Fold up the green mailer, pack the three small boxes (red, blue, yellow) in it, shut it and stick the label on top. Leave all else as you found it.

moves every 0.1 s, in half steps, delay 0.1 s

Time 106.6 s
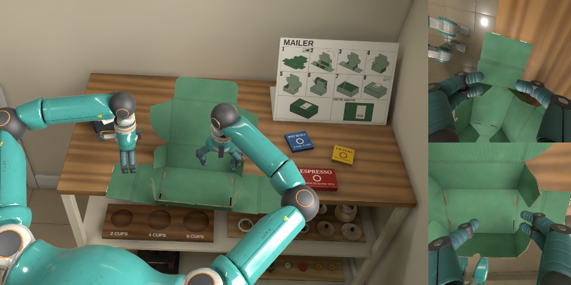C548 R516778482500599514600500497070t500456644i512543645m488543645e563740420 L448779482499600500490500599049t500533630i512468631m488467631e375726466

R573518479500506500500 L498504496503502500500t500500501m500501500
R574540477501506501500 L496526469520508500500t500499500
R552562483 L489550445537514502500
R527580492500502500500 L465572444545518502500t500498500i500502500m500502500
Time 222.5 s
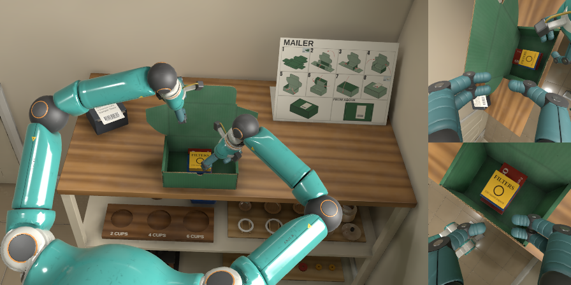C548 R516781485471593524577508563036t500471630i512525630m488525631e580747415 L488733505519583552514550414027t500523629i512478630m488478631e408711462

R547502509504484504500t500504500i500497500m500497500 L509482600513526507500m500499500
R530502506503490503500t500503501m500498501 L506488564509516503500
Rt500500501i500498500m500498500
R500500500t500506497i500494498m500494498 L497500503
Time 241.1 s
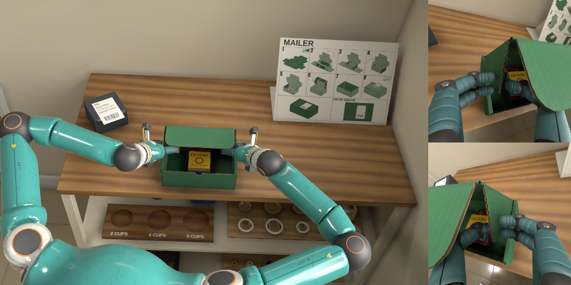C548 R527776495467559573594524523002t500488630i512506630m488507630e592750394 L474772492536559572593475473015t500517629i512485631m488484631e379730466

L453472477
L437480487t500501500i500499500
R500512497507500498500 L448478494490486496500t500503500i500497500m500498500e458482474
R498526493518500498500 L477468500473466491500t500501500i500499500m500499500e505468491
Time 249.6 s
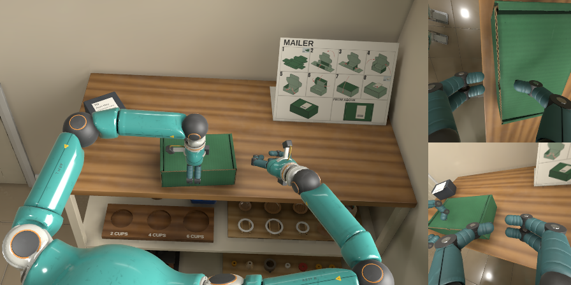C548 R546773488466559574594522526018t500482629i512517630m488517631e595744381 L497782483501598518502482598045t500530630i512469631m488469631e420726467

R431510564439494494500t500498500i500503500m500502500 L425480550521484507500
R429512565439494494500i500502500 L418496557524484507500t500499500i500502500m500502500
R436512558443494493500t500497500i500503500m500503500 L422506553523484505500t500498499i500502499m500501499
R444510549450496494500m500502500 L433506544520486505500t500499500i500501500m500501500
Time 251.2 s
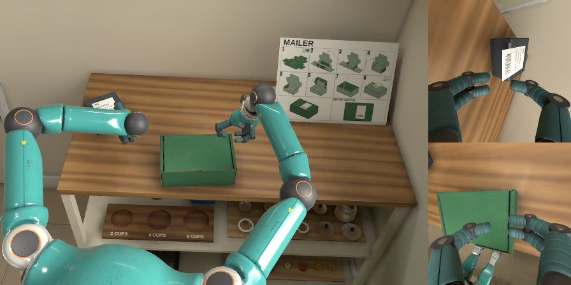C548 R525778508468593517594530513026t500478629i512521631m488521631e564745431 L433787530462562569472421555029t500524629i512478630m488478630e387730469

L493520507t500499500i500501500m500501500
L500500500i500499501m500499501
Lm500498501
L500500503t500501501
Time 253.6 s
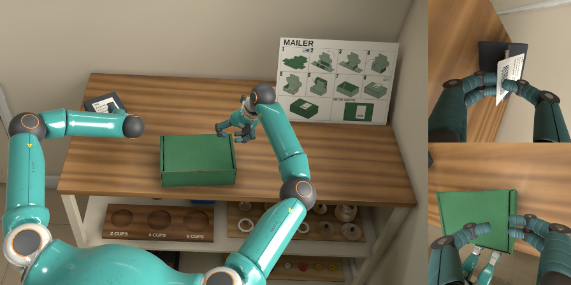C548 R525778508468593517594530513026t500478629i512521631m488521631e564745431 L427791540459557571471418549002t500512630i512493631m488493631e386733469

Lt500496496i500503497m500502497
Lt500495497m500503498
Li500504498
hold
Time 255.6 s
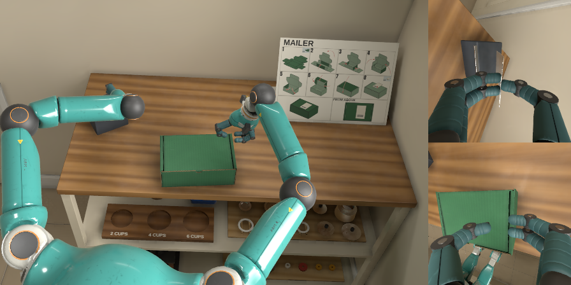C548 R524778509468593516594530513026t500478629i512521631m488521631e564745431 L427768536458558570470418549000t500509628i512495630m488495630e384722464

B502480532
B503474542
B503471545
B502473543
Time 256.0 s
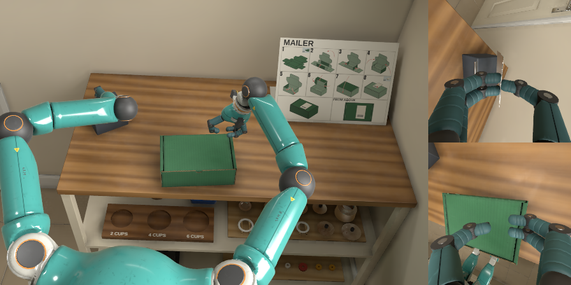C548 R516778515466593512592530524026t500478629i512521631m488521631e564745443 L417768531450557565465418546000t500509628i512495630m488495630e382722455

B502477536
B501485525
B501493512
hold
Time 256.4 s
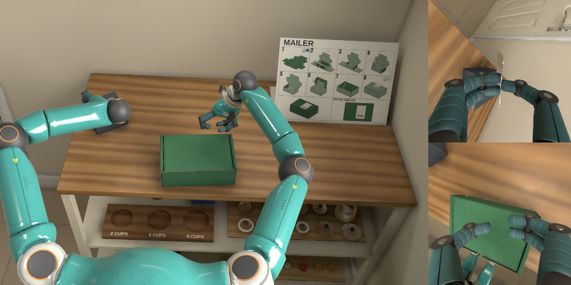C548 R511778518465593510590530531026t500478629i512521631m488521631e564745450 L411768527445557561462418543000t500509628i512495630m488495630e382722448

hold
hold
hold
hold
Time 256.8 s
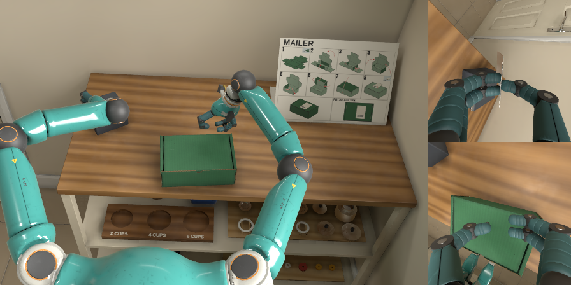C548 R510778518465593510590530531026t500478629i512521631m488521631e564745450 L410768527445557561462418543000t500509628i512495630m488495630e382722448

hold
R521502490499512499500 L542500488500508500500t500497499i500504498m500504498
R543504481497522497500 L587500475500518500500
R555504478499526499500 L607496469500522500500
R549504481497526500500 L605498471500520500500e548488513
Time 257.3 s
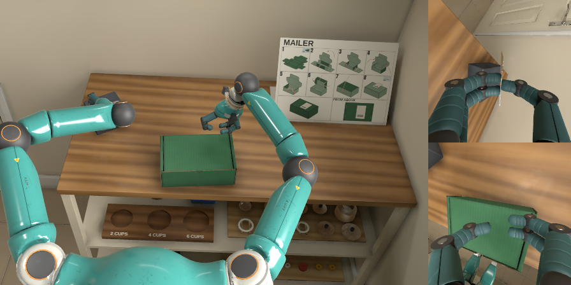C548 R516778516468594513593529521026t500478629i512521631m488521631e572745446 L423768523451557565465418546000t500509629i512496630m488496630e387721450

R528504488497516500500 L601500472500520500500e554488513
L604500472500522500500e553490512
R500500500 L603498471500522500500e554492510
L603500471500520500500
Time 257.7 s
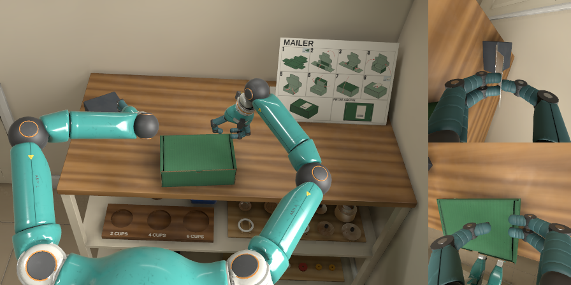C548 R521779514469594515595529512026t500478629i512521631m488521631e575746444 L445767517461557572473418551000t500509629i512496630m488496630e399719452

L604500472500520500500
L603498474499522499500
L601498472499522499500
L603498471500522500500e566496500
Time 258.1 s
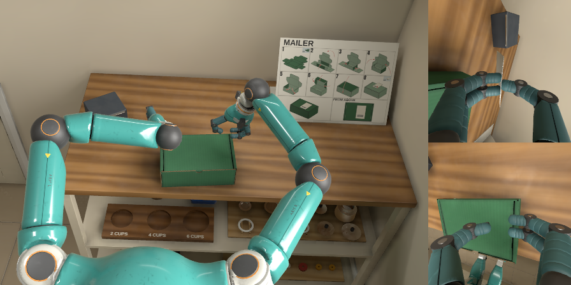C548 R521779514469594515595529512026t500478629i512521631m488521631e575746444 L468767510473558577481418555000t500509629i512496630m488496630e412719454

L604500472500522500500e568494496
L604500472501520499500
L601500472501520499500
L596498472500520500500
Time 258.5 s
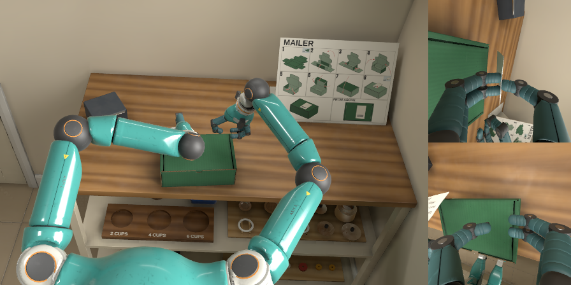C548 R521779514469594515595529512026t500478629i512521631m488521631e575746444 L488767505484558580489418557000t500509629i512496630m488496630e423718453

L560498483500514500500
hold
hold
hold
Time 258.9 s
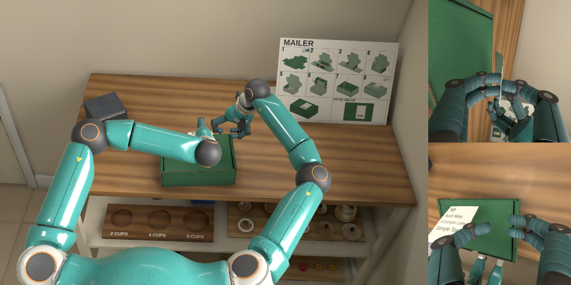C548 R521779514469594515595529512026t500478629i512521631m488521631e575746444 L501767501492557581494418557000t500509629i512496630m488496630e432719452

L500500500
hold
L497510500
L493526502500504500500
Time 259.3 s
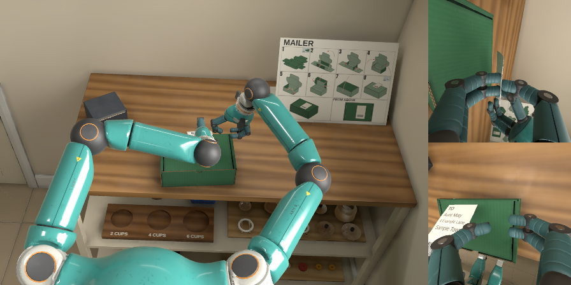C548 R521779514469594515595529512026t500478629i512521631m488521631e575746444 L501767501492557581494418557000t500509629i512496630m488496630e431720452

L492536500
L496534493
L500530486
L502528483
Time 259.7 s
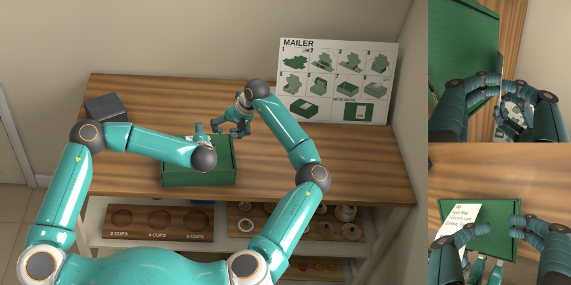C548 R521779514469594515595529512026t500478629i512521631m488521631e575746444 L500774500494558582495418557000t500509629i512496630m488496630e431723454

R482502499497500497500 L501530484e508504500
R446504501493500493500 L501532484e511506500
R419506500487500490500 L501524487e507508501
R414506500487502490500 Le500508503
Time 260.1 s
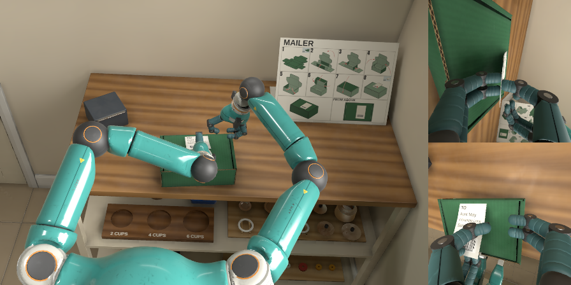C548 R514779514472595511596527511026t500478629i512521631m488521631e567745449 L500781496493557582495418557000t500509629i512496630m488496630e432725454

R414504500487502490500
R415506502487500490500
R426514499490500490500
R445524494493500493500
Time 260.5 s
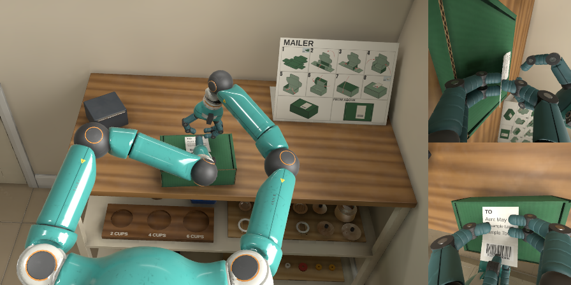C548 R496781514479598501597521508026t500478629i512521631m488521631e548743455 L500781496493557582495418557000t500509629i512496630m488496630e432725454

R469530495 L500500500
R489530497
R496528499500500500500
R500526500
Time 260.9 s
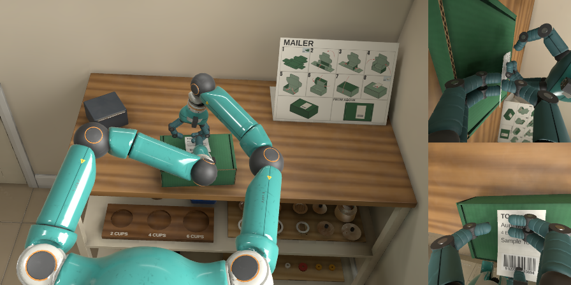C548 R490787513481598499598519507026t500478629i512521631m488521631e545746456 L500781496493557582495418557000t500509629i512496630m488496630e432725454

R500520500 Lt500498499i500502499m500502499
Lt500500499i500501500m500500499
Lt500502500i500498500m500498500
Ri500502503m500503502 Lt500503500i500497500m500497500
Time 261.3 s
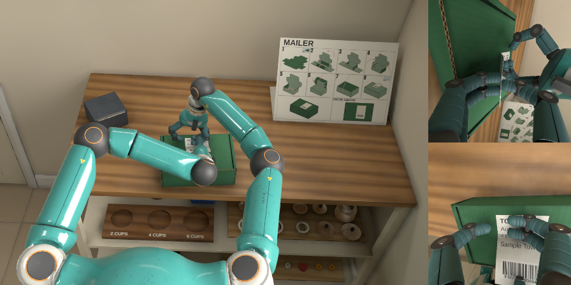C548 R490789513481598499598519507024t500478629i512520629m488519629e546746456 L500781496493557582495418557000t500510629i512495631m488496630e432725454

Lt500504500i500496499m500495500
Ri500503504m500503503 Lt500507500i500490500m500489500
Rm500504503 Lt500504500i500489500m500488500
Ri500503504 Lt500503501i500489500m500489500
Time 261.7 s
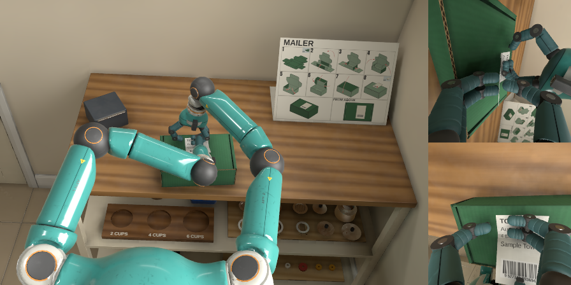C548 R490789513482598500598518507025t500478629i512520629m488519629e546746456 L500781496493557582495418557010t500515629i512489630m488489630e432725454

Ri500503504m500504503 Lm500492500
hold
Ri500504504m500505503 Li500501500
Ri500504504 Li500503500m500499500
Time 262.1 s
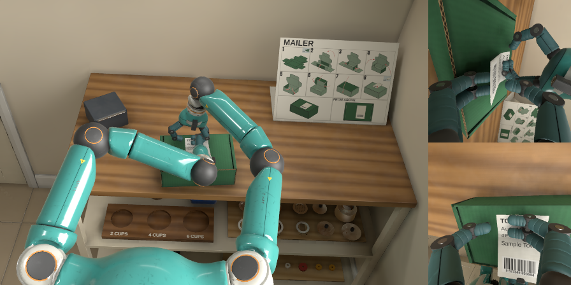C548 R490788513482598500598518507025t500478629i512520630m488520630e546746456 L500781496493557582495418557020t500517630i512480631m488480630e432725454

Rm500505503 Li500504500m500501500
Ri500504504
R500516500m500505503 Li500503500m500502501
Ri500504504 Lm500503501
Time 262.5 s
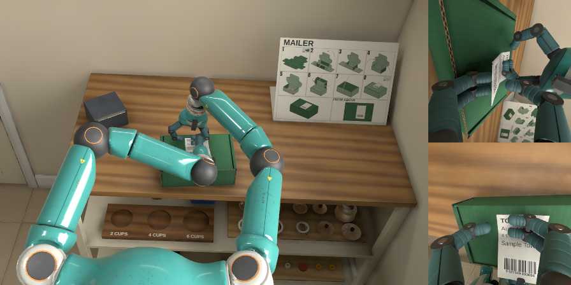C548 R490788513482598500598518507026t500478629i512520630m488520630e546746456 L500781496493557582495418557019t500517630i512483631m488480630e432725454

Rm500505503 Lm500503500
Ri500505504
Rm500506503 L500500494
L504502470m500501500
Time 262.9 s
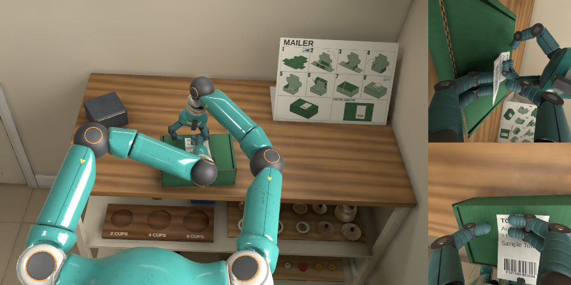C548 R490788513482598500598518507026t500478629i512520630m488520631e546746456 L500781496493557582495418557016t500517630i512485631m488483631e432725454

L506502442
L510502421i500501497
Ri500505504 L511512413t500499500i500502497m500502499
L508532428494500500500e530502492
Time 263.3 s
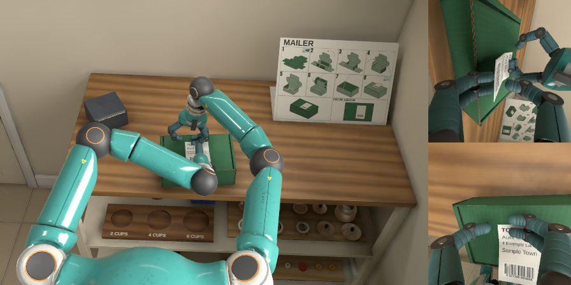C548 R490788513482598500598518507027t500478629i512521631m488522631e546746456 L501782483494557582495418557016t500517630i512485631m488484631e436724453

L506552450489500500500i500501500e523518500
L504572476486500500500t500496497i500503499m500503498e510538510
Rm500504503 L500578500484502499500t500496500i500503501m500503500e502544513
Ri500506504 L498558520487502499500t500497498i500502499m500503499e492532511
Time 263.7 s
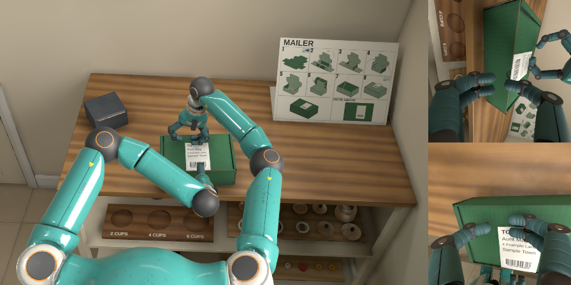C548 R490788513482598500598518507026t500478629i512520631m488522631e546746456 L502794474494563577495423563011t500515629i512487630m488486630e439731454

R503516497 L498532526493500499500t500501501i500500501m500500501e489518509
R503518486 Lt500499499i500502499m500501499e496512504
R504518473i500506503 L500504506t500501501i500500501m500500501
R505518466m500503503 Lt500498500i500501500m500502500
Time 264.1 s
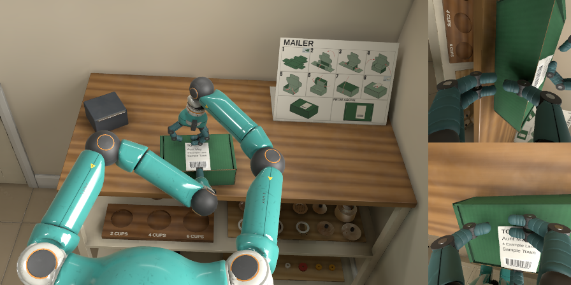C548 R490788511482598500598518507027t500478629i512521631m488522631e548746456 L502800477495567574495426567008t500513629i512488630m488488630e438734455

R503518465 Lt500500501i500500501m500500501
R505518463 Lt500500501
R505518457
R506518453 Lt500505504
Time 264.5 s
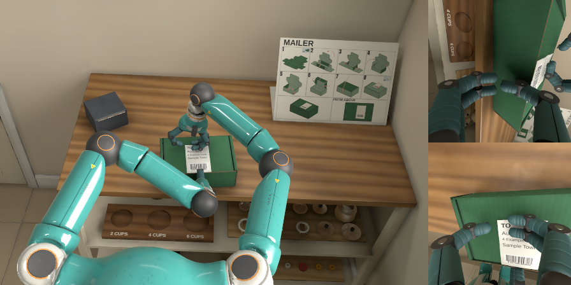C548 R490788506481598501598519508026t500478629i512520631m488522631e554747454 L502800475496566575496425566003t500508626i512489631m488488631e439733455

R505518460 Lt500506505
R504518467496502502500m500503502 Lt500507505
R504518467 Lt500507505
R505518466i500505502 Lt500508505
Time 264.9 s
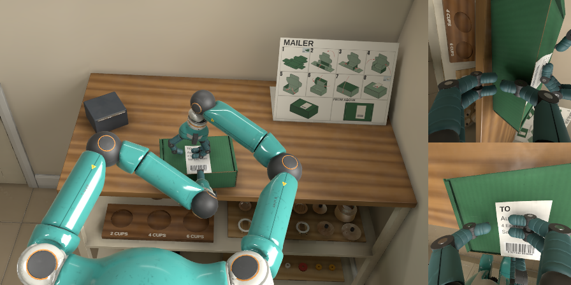C548 R491788497482598500598518507027t500478629i512521631m488521631e559748452 L502800476495566575496425566004t500510628i512489631m488488631e439734455

R505518466
R504516467 Lt500508504
R502510474i500505503m500503502
R500492494 Lt500507503
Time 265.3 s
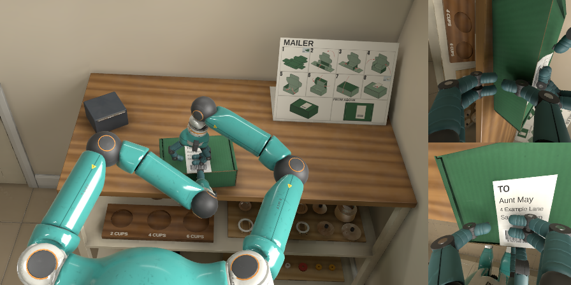C548 R492789491482598500598518507027t500478629i512522631m488521630e563748451 L502800476495566575496425566006t500512630i512489631m488488631e439734455

R499478524 Lt500507503
R496480562i500500501m500501500 Lt500504501
R492492589i500496498m500498498 Lt500500499
R492504595 Lt500498499
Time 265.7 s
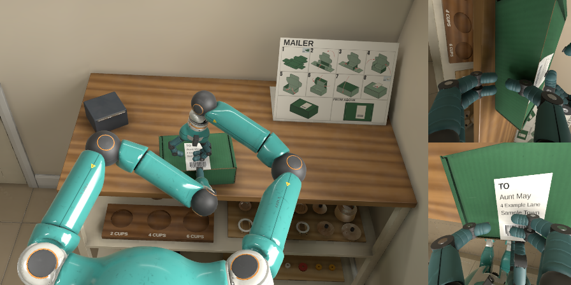C548 R491785499481598499598519507030t500478629i512525633m488523632e555746454 L502800477495567574495425566013t500518632i512489631m488488631e438734455

R495512584i500496498 Lt500496498
R498524548 Lt500495498
R499528516
R500520503
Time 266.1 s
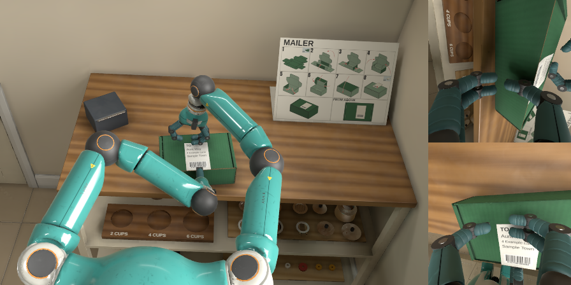C548 R490788513481598498598519507026t500478629i512520630m488521630e546747456 L502800477495567574495426567009t500514630i512489631m488488631e438734455

hold
Ri500503502m500501502
Ri500503503m500502503
Ri500504503
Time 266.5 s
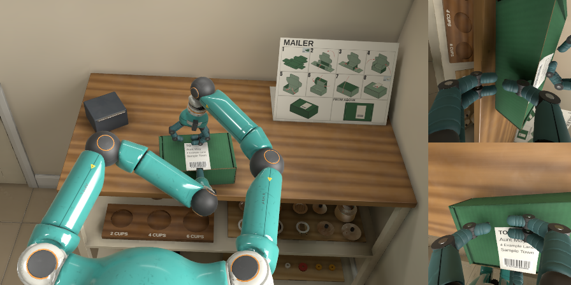C548 R490789513482598499598518507025t500478629i512519629m488520629e546747456 L502800477495567574495426567008t500513630i512489631m488488631e438734455

Rm500502504
Ri500505504m500503504
R497514500 L499500501t500501500i500499500m500499500
R499494501i500505504m500503504 L491492489
R503466500t500499500i500507504m500505504 L481482471t500502500i500498500m500498500
R527446492 L460470470t500503500i500497500m500497500
R560442483i500500499m500500499 L437460479t500501500i500498500m500499500
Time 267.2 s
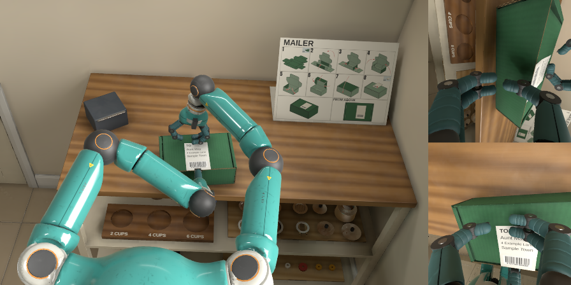C548 R491784513481598499598519507029t500478629i512524633m488523633e547743456 L499798473495567574495426567010t500514630i512487631m488487631e434731456

R589456477t500497500i500500498m500501498 L425456489t500504500i500495500m500496500
R600466474t500499501i500498498m500499498 L421456493t500501500i500499500m500499500e421460499
R603474474t500496500i500502498m500503498 L422456492t500506500i500494500m500494500e421460493
R604474472t500498500i500501499m500501499 L422454492t500501500i500499500m500499500e419464489
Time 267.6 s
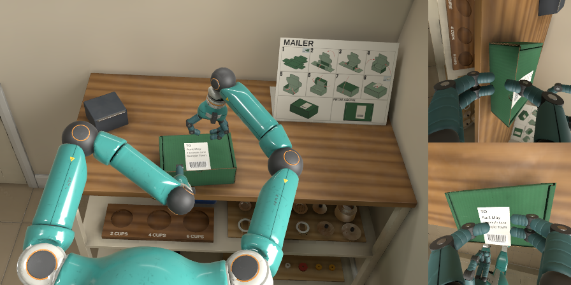C548 R510775508481598499598519507031t500476630i512524631m488524631e564741449 L482788471495567574495425567016t500517630i512484631m488484631e417723456

R604474472t500496500i500504500m500504500 L422456492t500507500i500493500m500493500e418470485
R604472472t500497500i500503500m500503500 L423456493e415470479
R573482481 L445470494
R530492492 L477488498
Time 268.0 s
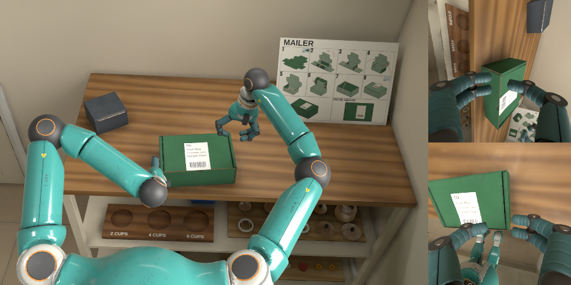C548 R532769502481598499598519506038t500472629i512527631m488527631e577739441 L466779470495567574495425566028t500523630i512478631m488478631e401717452

hold
hold
R480510486499526501500 L516508512
R460520473497554506500t500501500i500499500m500499500 L533516523500498500500t500499500i500501500
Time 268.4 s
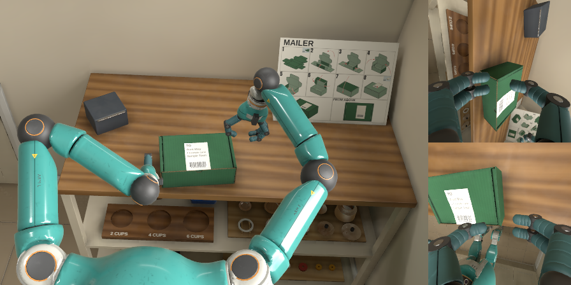C548 R533769501481598499598519504040t500471629i512528631m488528631e578739441 L465778470495567574495425567031t500524630i512477631m488477631e401717452

R453526468496564507500e525506482 L540520527
R451526467494564506500e518498484 L540520527500498500500
R451522467496564504500i500499500m500499500e514500488 L537518527e536518509
R451524467494564506500e508506494 L536518526500498500500m500501500e534512508
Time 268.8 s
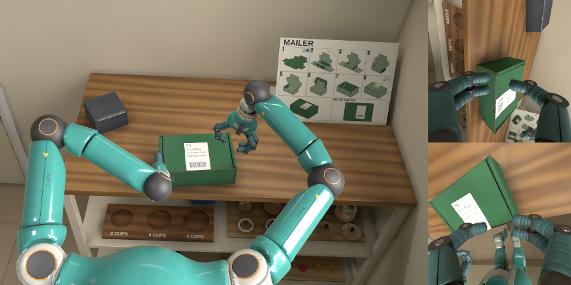C548 R523775494479598506589522460038t500472629i512527631m488527631e582741437 L473783475493567574494426567029t500524630i512478631m488477631e409722455

R450520469496566507500t500502499i500498499m500498499 L539514529
R453528468496564507500t500501500i500498500m500499500 L536522526
R450524469496564507500t500502499i500498499m500498499 L524522518
R451526470494562506500t500504499i500496499m500496499 L513522510
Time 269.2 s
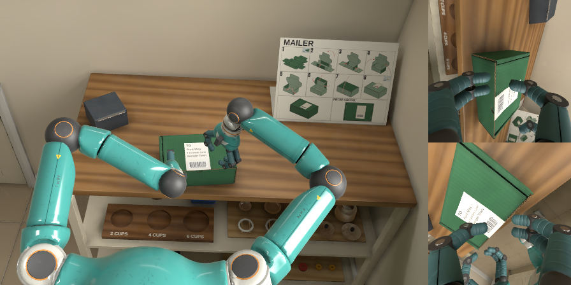C548 R512780488480597515559524423035t500473629i512526630m488526630e582741438 L481786481493567574494426567029t500524630i512478631m488478631e416724456

R458532474496552504500t500501500i500499500m500499500 L510522507500498500500
R471540481497538503500t500499501i500501501 L509522505
R486540489499522501500t500498501m500502501 L506520503
R494534497 L501514501
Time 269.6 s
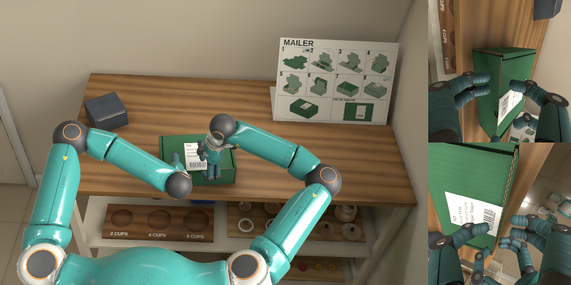C548 R504787483483597520528524407033t500474629i512524630m488524630e580743440 L483791482492567574493426567029t500524630i512478631m488478631e419728457

R500528500 L500512500
R501524501 L500512500
R501518499
hold
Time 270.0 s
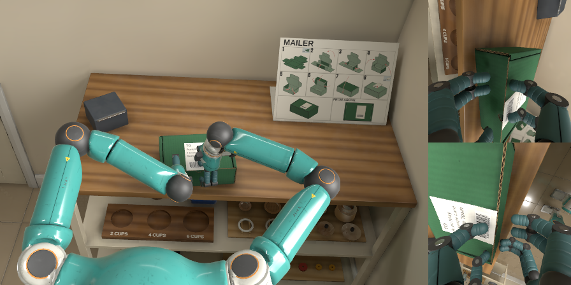C548 R504791483483596521527525407035t500474627i512525631m488525630e581745440 L483793482492567574493426566029t500524630i512478631m488478631e419729458

Rt500500503
Lt500499500
Rt500500504 Lt500498500
Rt500501504 L501504499
Rt500501504 L501504496
Rt500501504 L501504493
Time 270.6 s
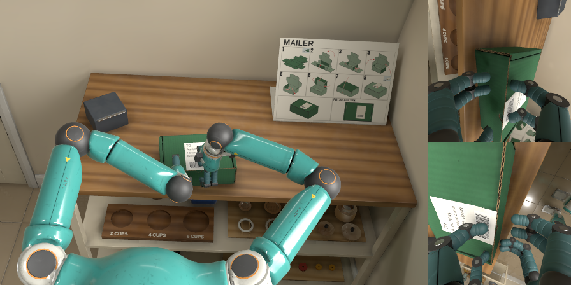C548 R504791483483596522527526407035t500473628i512525631m488525630e581745440 L483793482492567574493425566030t500525630i512478631m488478631e419729458

Rt500500504 L501504490t500497499
L501504490
Rt500500504 L503504491
Rt500500505 Lt500496498
